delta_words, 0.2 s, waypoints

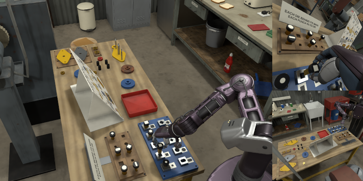R 113 922 705, -1 100 1, -89 -1 46, 22, tips 12 21 105, 21 56 105, 5 55 105, -9 35 47, -18 35 43. Base. Camera 1843, 0 65 76, 100 -1 0

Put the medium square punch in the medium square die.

R right 3 down 12 near 3 tipaway 0 close 15t502518494i498489497m500492497r500500500l500500500 B500500500
